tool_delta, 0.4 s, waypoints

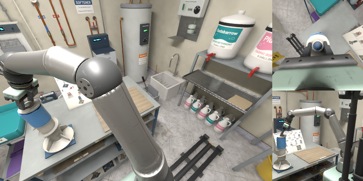R -511 372 347, -43 90 -1, 0 1 100, 41. Base. Camera 736, 0 65 76, 100 0 0

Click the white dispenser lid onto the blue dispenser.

R507500510499502501490
